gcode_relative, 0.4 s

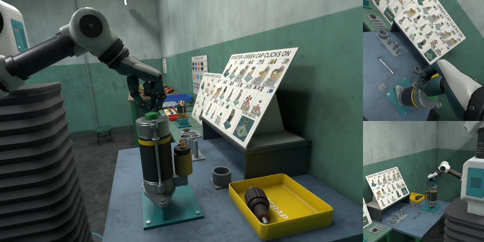R 486 -408 250, 6 -4 -100, 95 30 4, 0, tips 14 40 124, 24 53 125, 5 55 125, -10 41 57, -21 40 52. Base. Camera 460 -973 361, 18 95 -25, 98 -20 -7

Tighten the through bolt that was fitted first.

G91 G1 X0.3 Y1.7 Z0.9 A2.2 B-1.0 C-29.1 S0.0
M100 (ring) -0.9 0.7 -0.4
M100 (little) -0.4 1.0 -0.7
